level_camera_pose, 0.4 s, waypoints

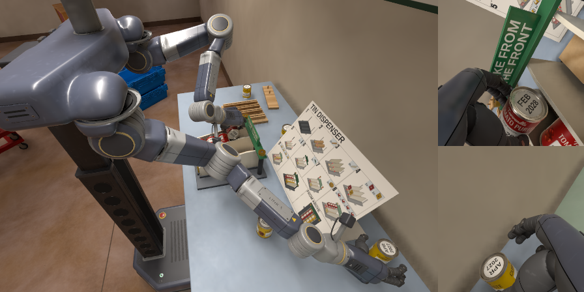R 406 630 214, 76 47 44, 50 0 -87, 81, tips 15 -1 125, 23 95 126, 7 95 125, -10 40 66, -22 39 59. L 26 574 707, -5 83 56, -98 6 -18, 47, tips 15 -14 124, 23 -76 125, 6 -75 125, -10 -43 56, -22 -42 51. Base. Camera 720, -4 69 72, 100 5 0
R602658303576547544550500413081t500500500i500500500m500500500r500500500l500500500 L507644427495583556402506482047t500500500i500500500m500500500r500500500l500500500 B500500500

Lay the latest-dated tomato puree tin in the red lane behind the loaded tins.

L508652427495582557402506482032t501477495i499511498m500511497
